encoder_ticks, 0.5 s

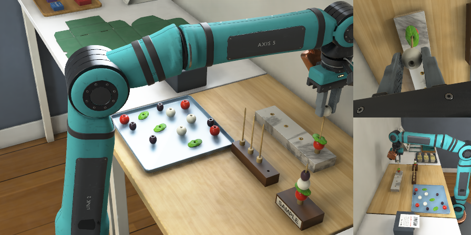R joints 11 4 85 0 91 -101, 680 -123 165, 0 0 -100, -100 0 0, 27. Camera -93 -864 834, 37 74 -57, 90 -44 0
2176,2088,3013,2050,3089,895,27

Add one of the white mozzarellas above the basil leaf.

2177,2084,3096,2050,3011,894,25
